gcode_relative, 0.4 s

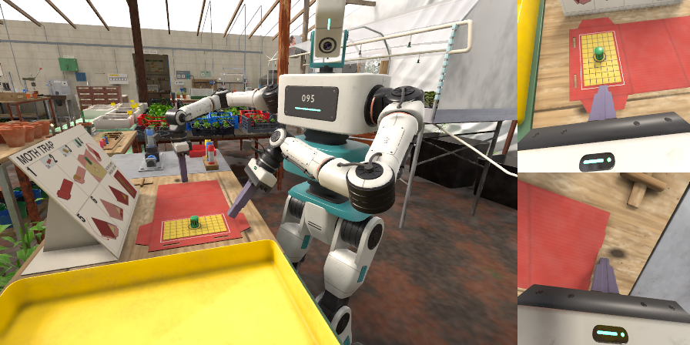R 358 -461 13, -6 -1 -100, -26 -97 3, 0. L 399 -51 32, 51 -27 -82, -40 -92 6, 0. Base. Camera 807 537 403, -62 -72 -32, -76 65 1

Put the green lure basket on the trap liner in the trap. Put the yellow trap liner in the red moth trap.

T2 G91 G1 X1.2 Y0.0 Z-18.3 A0.0 B0.0 C0.0 S0.1
